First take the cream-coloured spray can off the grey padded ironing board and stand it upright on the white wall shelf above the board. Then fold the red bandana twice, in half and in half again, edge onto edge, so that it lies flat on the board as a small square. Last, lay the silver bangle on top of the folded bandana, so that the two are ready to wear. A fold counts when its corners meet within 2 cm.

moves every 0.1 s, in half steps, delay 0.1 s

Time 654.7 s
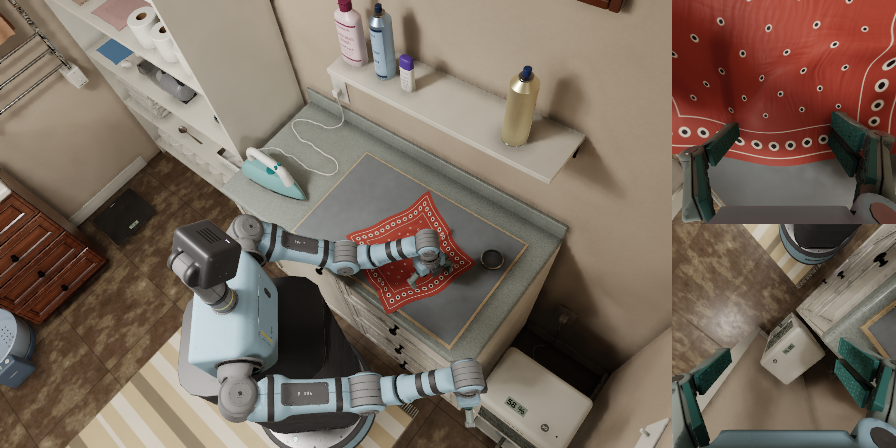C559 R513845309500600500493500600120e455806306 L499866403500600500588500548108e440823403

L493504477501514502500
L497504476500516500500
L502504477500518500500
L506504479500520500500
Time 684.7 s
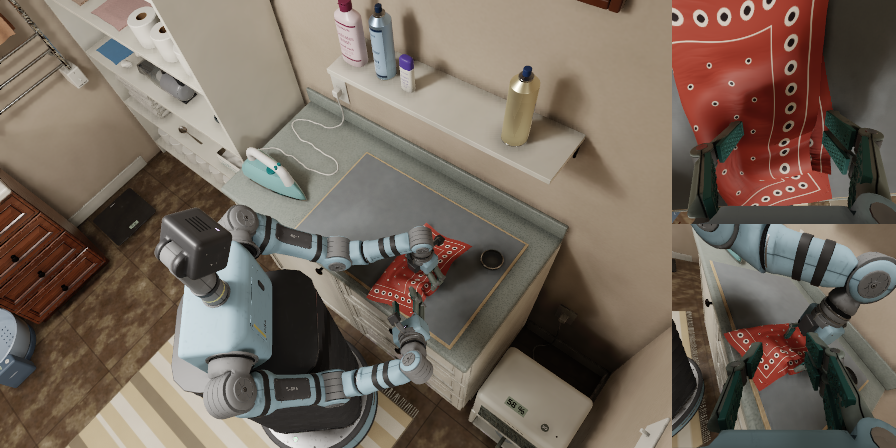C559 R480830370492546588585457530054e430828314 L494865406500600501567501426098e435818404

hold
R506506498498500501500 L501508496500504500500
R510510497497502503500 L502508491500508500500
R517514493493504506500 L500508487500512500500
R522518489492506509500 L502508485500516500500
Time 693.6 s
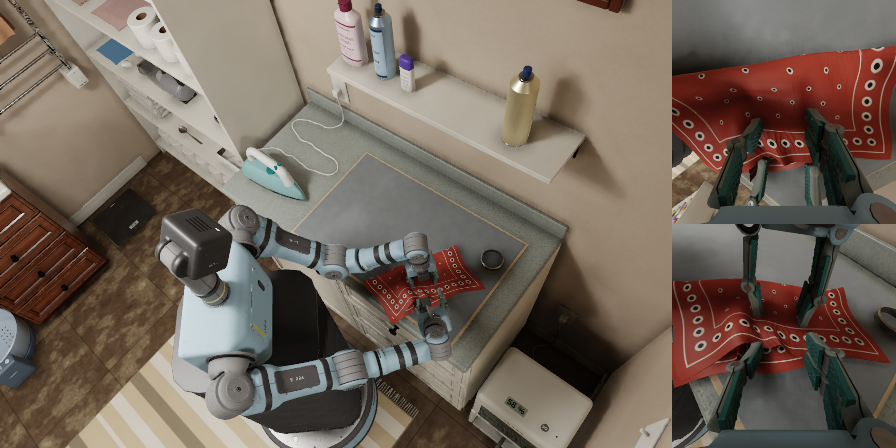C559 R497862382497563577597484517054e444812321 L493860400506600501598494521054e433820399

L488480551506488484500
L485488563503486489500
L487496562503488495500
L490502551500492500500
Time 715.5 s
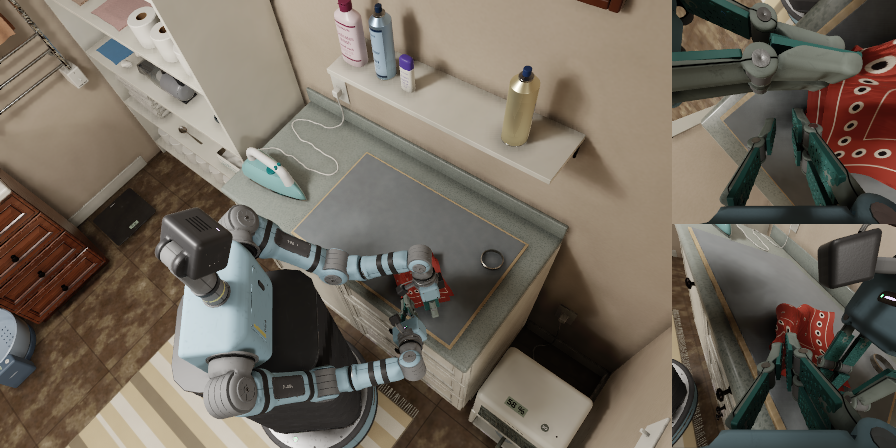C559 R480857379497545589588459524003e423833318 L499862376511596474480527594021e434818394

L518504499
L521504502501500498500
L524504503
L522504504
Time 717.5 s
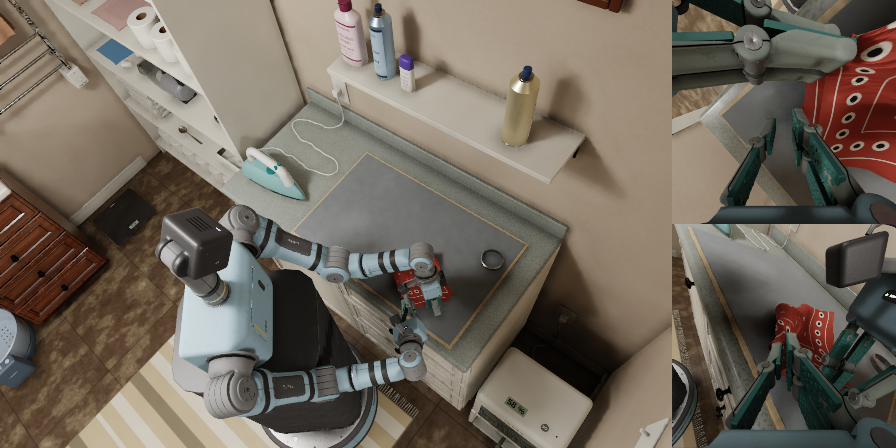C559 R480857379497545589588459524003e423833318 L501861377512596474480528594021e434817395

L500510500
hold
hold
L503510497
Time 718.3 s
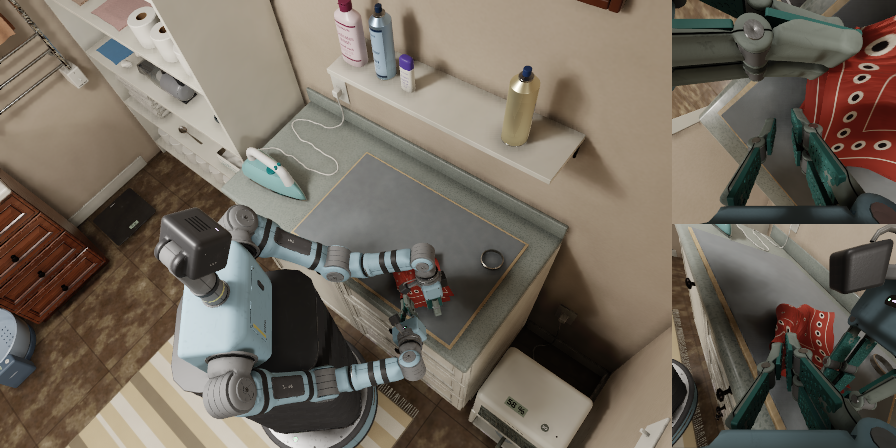C559 R480857379497545589588459524003e423833318 L501862377511596475480527594020e435816395

L516510499
L519508501501500496500
L520508503
L520506503501500496500
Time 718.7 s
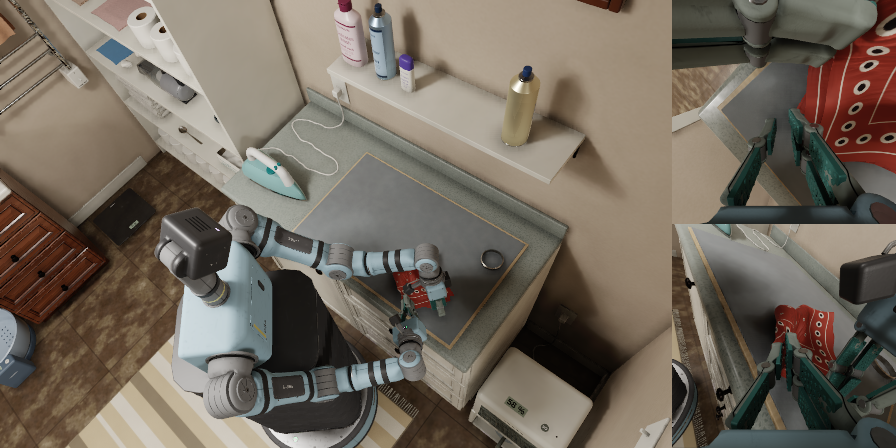C559 R480857379497545589588459524003e423833318 L504862377512596475481527594019e437813396

L522506504501500496500
L522506504500500494500
L522504504502500493500
L521504502502500491500
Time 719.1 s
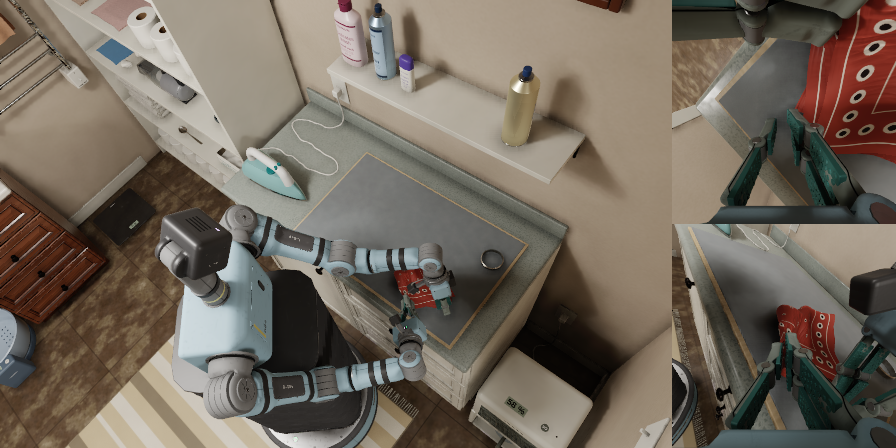C559 R480857379497545589588459524003e423833318 L508862377514596475481527594019e440810396

L521504502
L520504505500500494500
L522504504502500493500
L522504504502500491500
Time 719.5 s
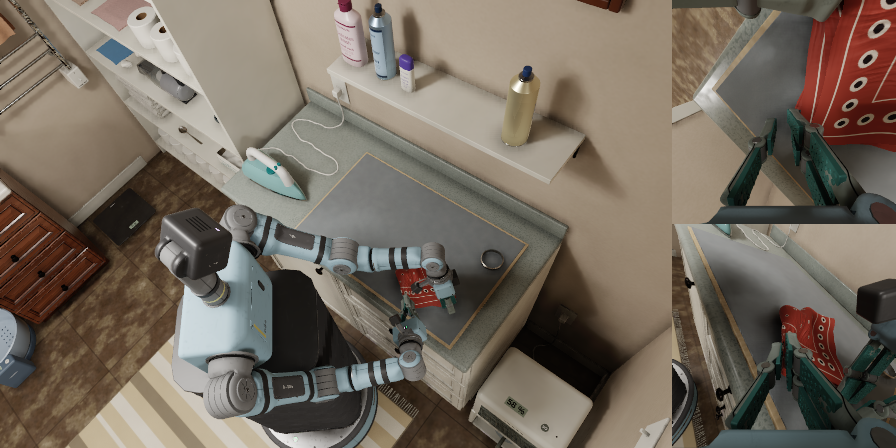C559 R480857379497545589588459524003e423833318 L511862378518595476483527595019e441808397

L521504502
L520504503500498494500
L518504503500498494500
L516504504500500494500
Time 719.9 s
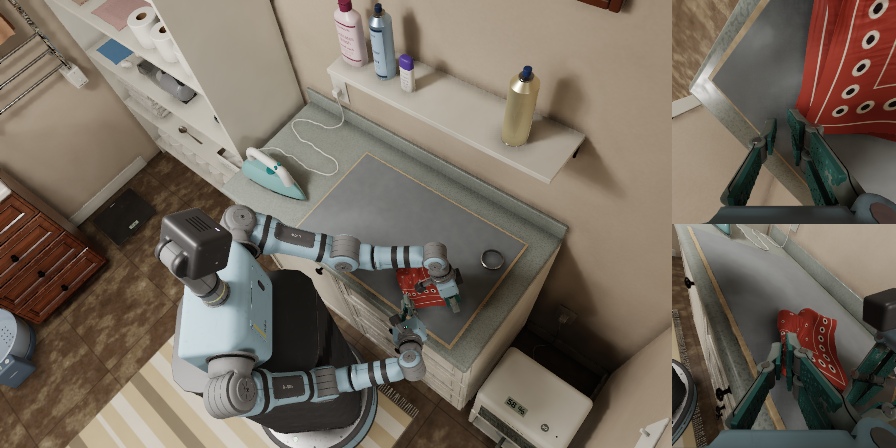C559 R480857379497545589588459524004e423833318 L515862379522595477483527595019e443805398

L515506502
L511506501501500498500
L506506500501500498500
R500504500501498502500
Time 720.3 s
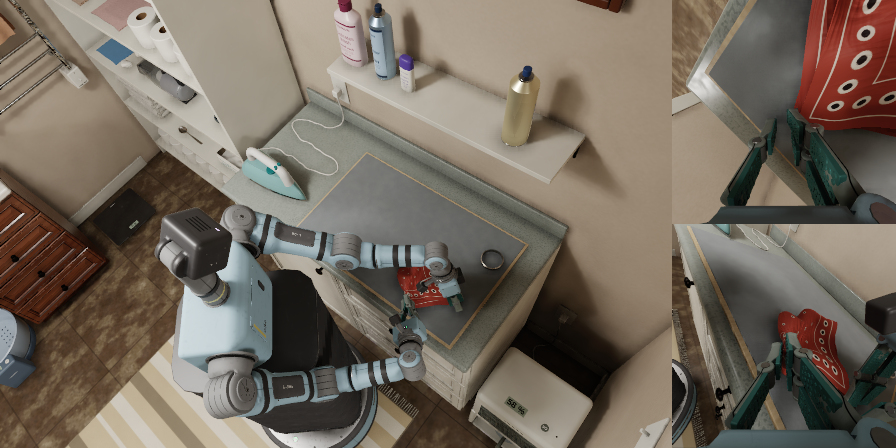C559 R480857379497545589588458524004e423833318 L516862379523595477484527595019e444803398

L504504499
hold
hold
L501496496500500500497
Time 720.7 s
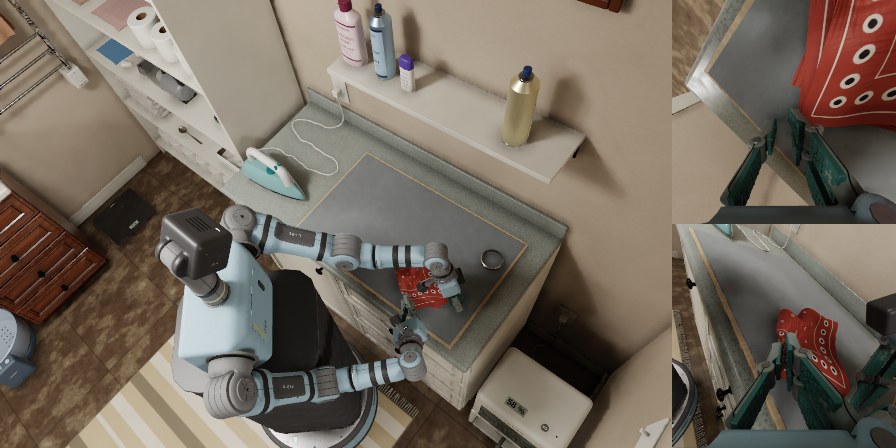C559 R480857379496544590588459524003e423833318 L517862379524595477484527595019e444803398

L498488492501502502488
L488486487501510504500
L477492486502518506487
L470502490502522508500
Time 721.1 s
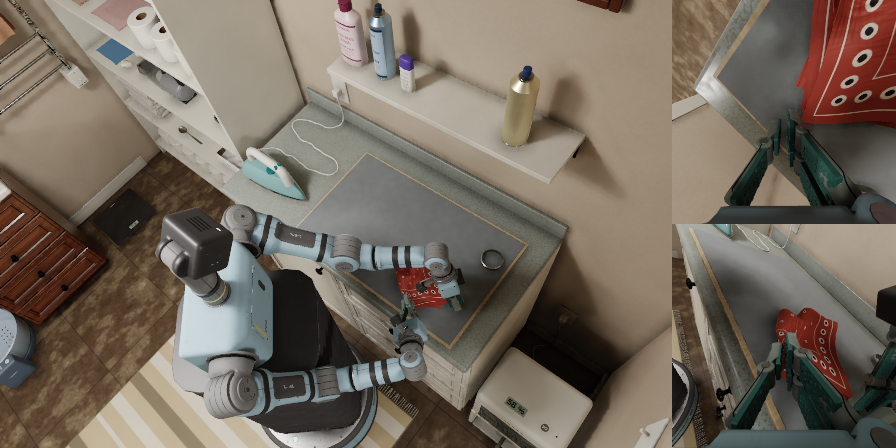C559 R480857379496544590588459524003e423833318 L515859377521595477488526596005e443804397

L466510497503522510500
L471514502503514510500
L478514502500506508500
L488514501500502506500
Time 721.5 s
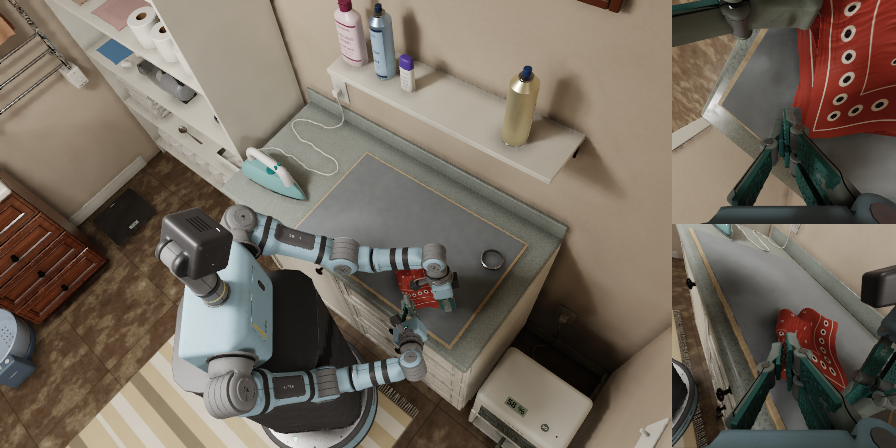C559 R480857379496544590588459524003e423833318 L509861377513596476498524597000e442806396

L494514502
L498512501
L500512500
hold
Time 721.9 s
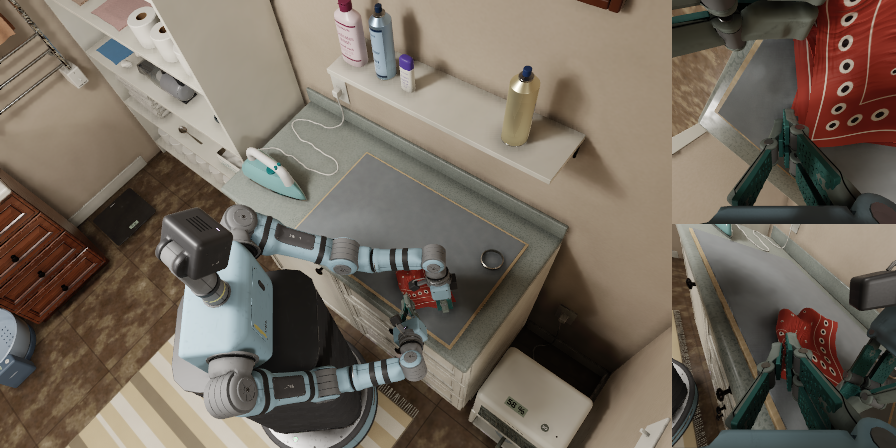C559 R480857379496544590588459524003e423833318 L508863377511597476498524597000e442807396

hold
hold
L502508501
L505508503501500498500
L509508504501500496500
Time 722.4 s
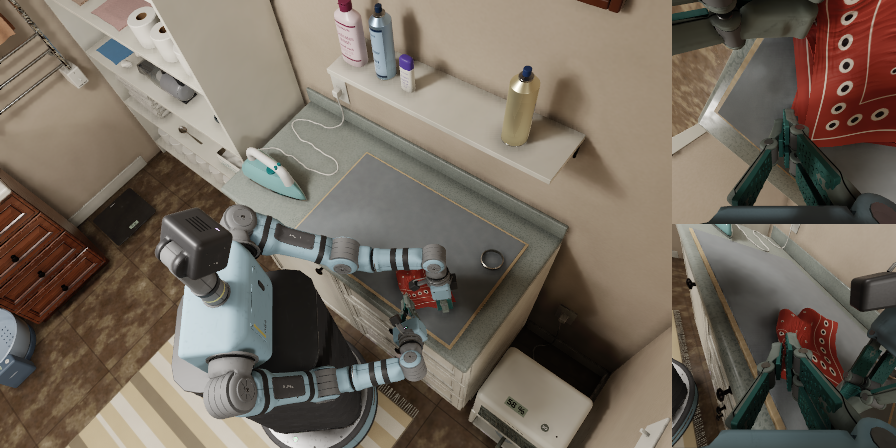C559 R480857379496544590588459524003e423833318 L508863377511597476498524597000e442806397

L514508504
R502502501 L516508506501500496500
L516508506500500494500
L516508504500500494500
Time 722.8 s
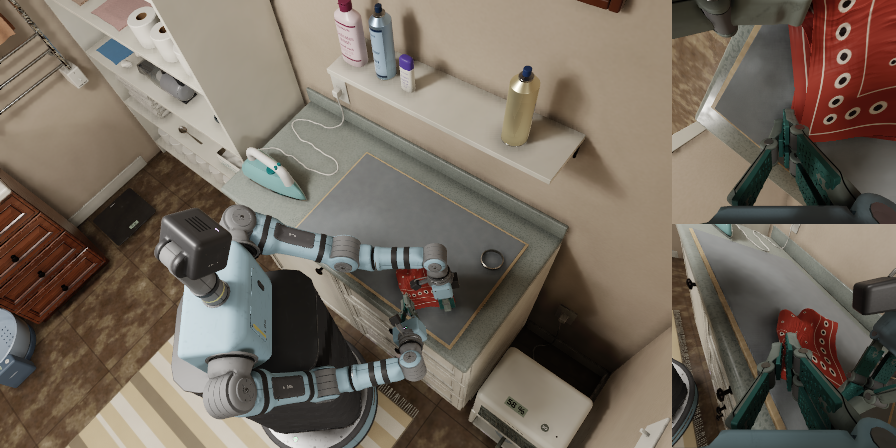C559 R480857379496544590588459524003e423833318 L509863378512596477499524597000e443805397

L516508504500500494500
L518508503500500494500
L518508503500500494500
L518508503500500494500
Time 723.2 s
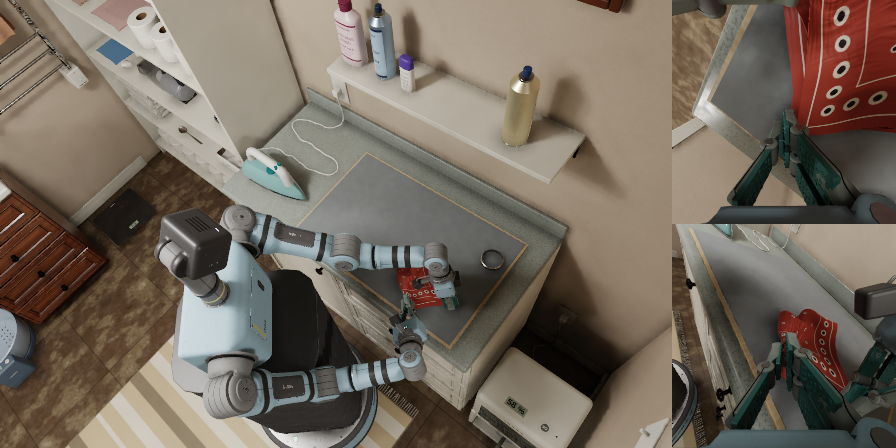C559 R480856379496544590588459524003e423832318 L512862379516596477500524597000e443804398

L520508503500500494500
L520508503500500494500
L518508503500498494500
L516508504500498494500
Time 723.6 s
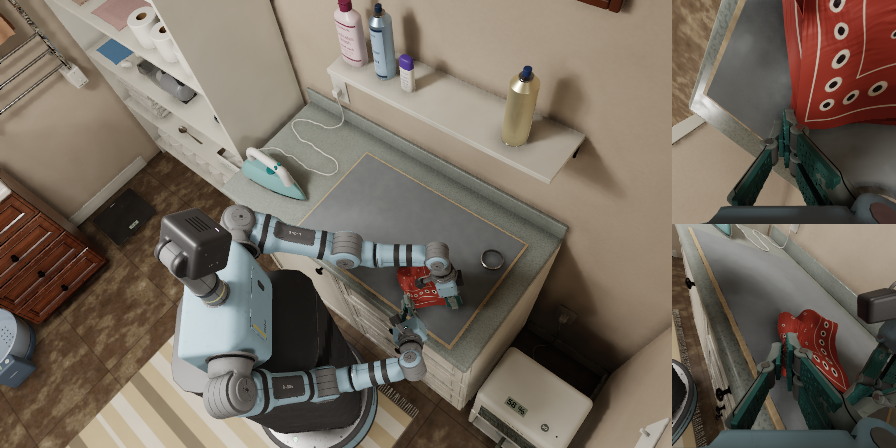C559 R480857379497544590588459524004e423832318 L515862379519595477500523597000e445801398

L516508504500500494500
hold
hold
hold
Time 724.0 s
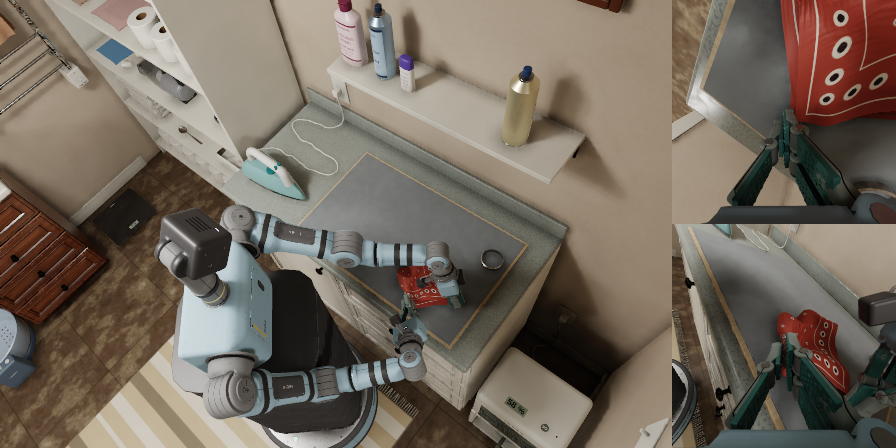C559 R480857379497544590588459524004e423833318 L516862380521595477501523597000e445800398

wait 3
L504502499
L504496499
L505492490
L506490486500498500500
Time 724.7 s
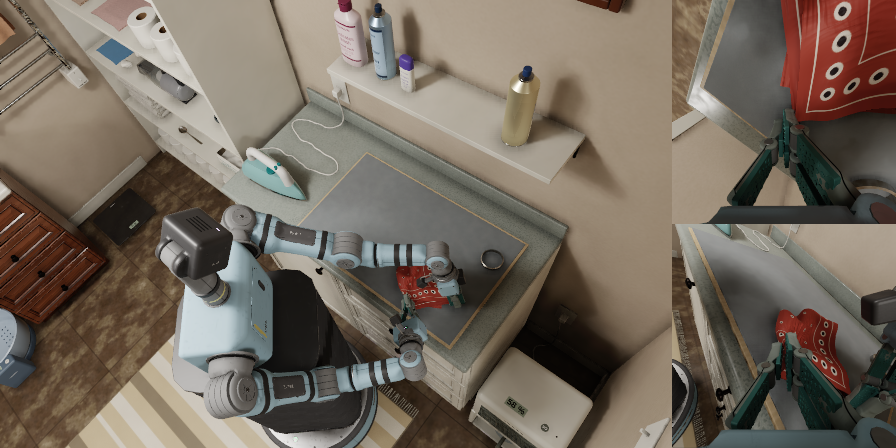C559 R480857379496544590588459524003e423833318 L517861380522595477501523597000e444802398

L510490485498486499500
L516492491495474497500
L517494495494468495500
L518494497494466495500
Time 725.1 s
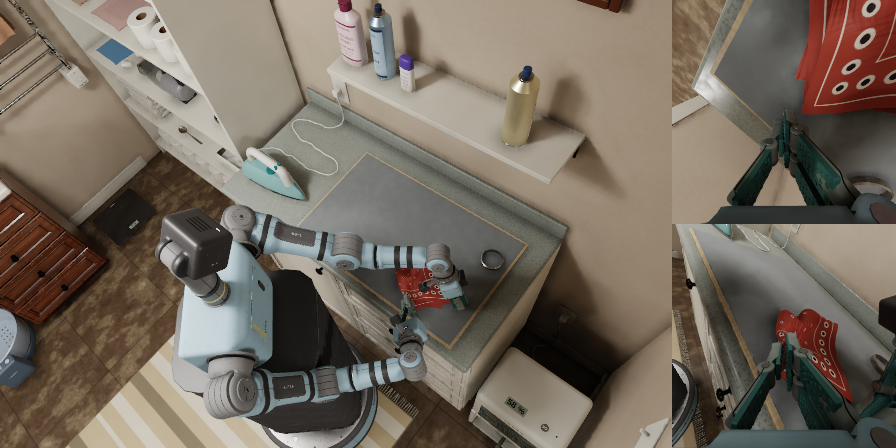C559 R480857379496544590588459524003e423832318 L519859377525594478489525596000e445800397

L517494495494466495500
L517496495495466497500
L517494495495466497500
L518494497496466495500
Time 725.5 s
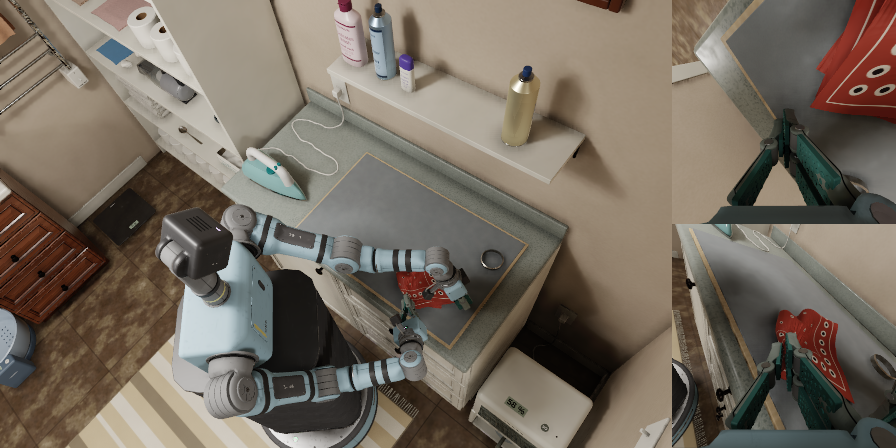C559 R480857379496544590588459524003e423832318 L522857376533593482467529590000e444802395

L518494497496466495500
L517494495494468495500
L512496497497480497500
hold
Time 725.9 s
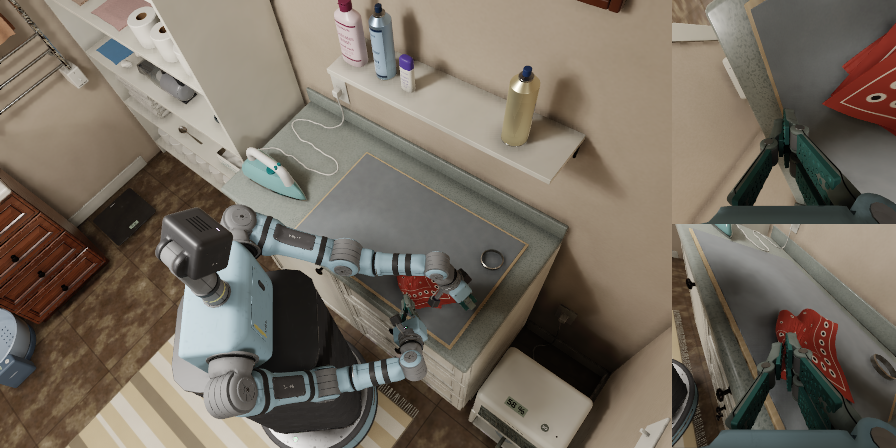C559 R480857379496544590588459524003e423832318 L525856375539591487448533579000e444801393

L502502499500500500500
hold
hold
R500506500 L488506501501514504500
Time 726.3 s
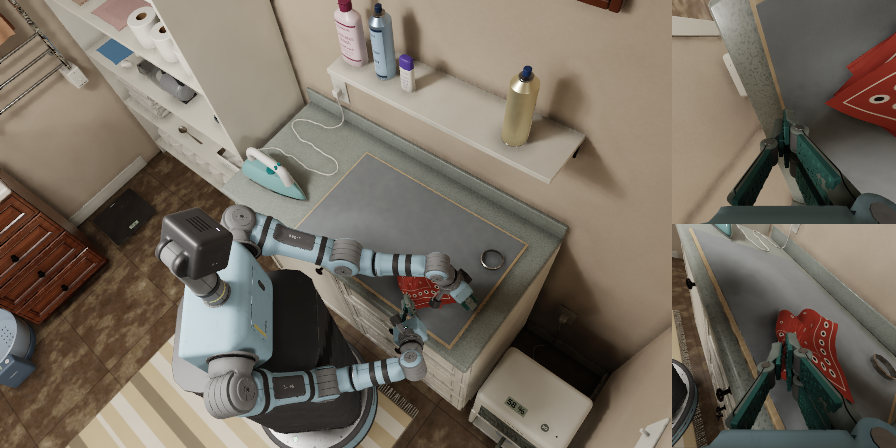C559 R480857379496544590588459524003e423832318 L526856375539591488448533579000e444801392

R500510500 L473510502502526508500
R500512500 L467512501503534510500
R500512500 L467510501503534510500
R500512500 L465512502503534510500
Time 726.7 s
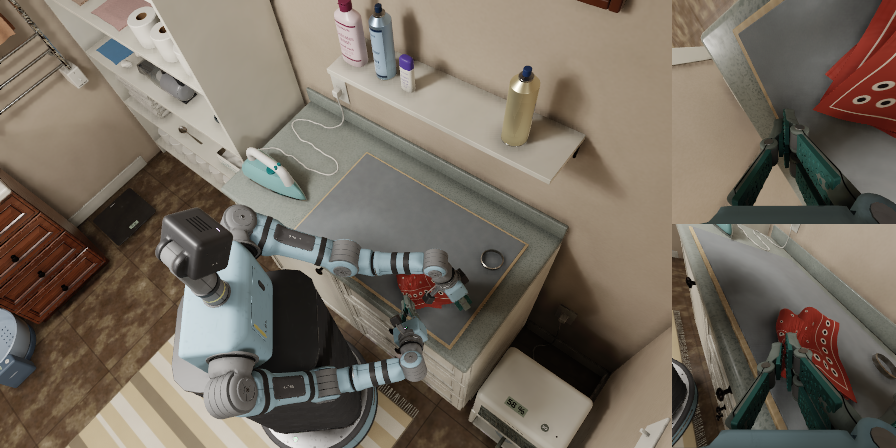C559 R480858379496544590588459524003e423832317 L521857376532593483461530587000e443804393

R500512500 L465512502503536510500
L465512502503536512500
L468512503503536512500
R502506501 L470512503503534510500
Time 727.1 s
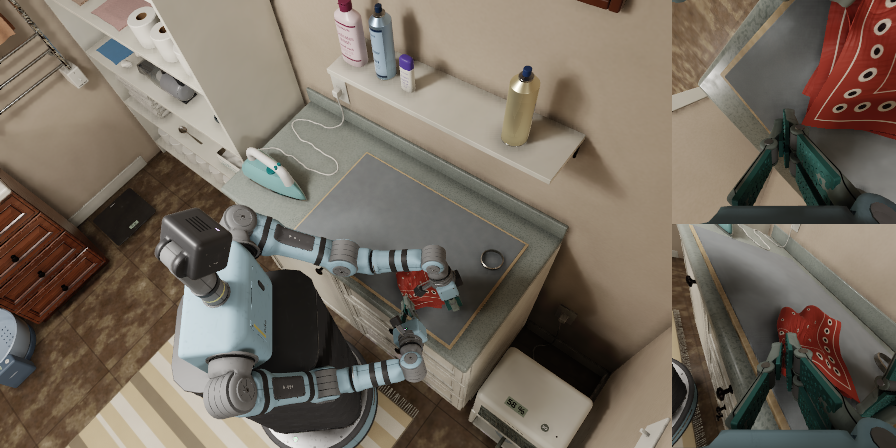C559 R480859379496544590588459524003e423833317 L514859376521595478481526595000e442806395

L472512504503530510500
L478516502500520508500
L488518501500510506500
L494520502
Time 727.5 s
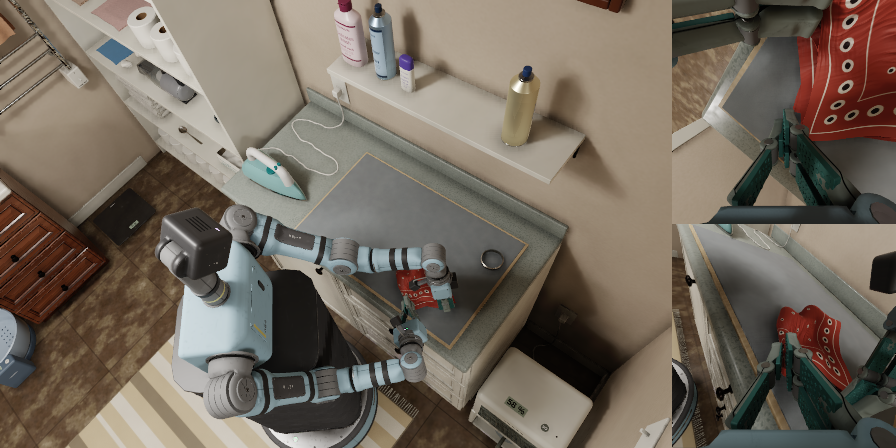C559 R480859379496544590588459524003e423833317 L508861376512596476497524597000e442807396

L501516502
hold
hold
hold
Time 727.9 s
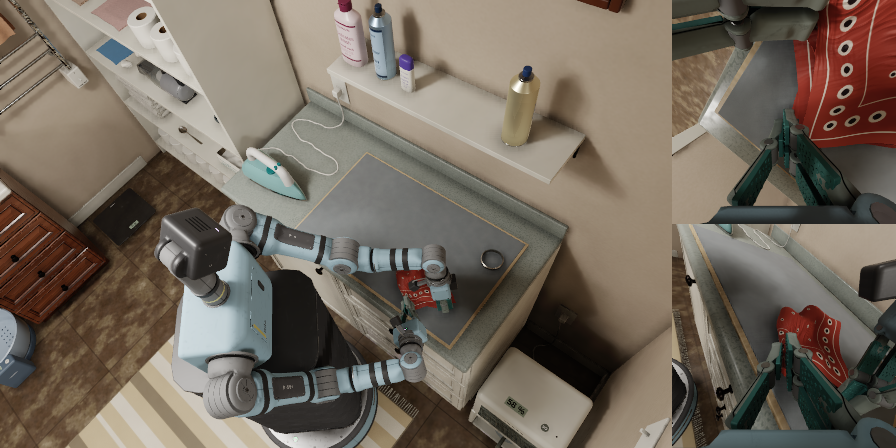C559 R480859379496544590588459524003e423833317 L508863377511597476498524597000e442806396

hold
L505508503
R502506501500500500510 L506508505501500498500
R500506500 L507508504
R498506501 L509508504
R498504501 L509508504499500496500
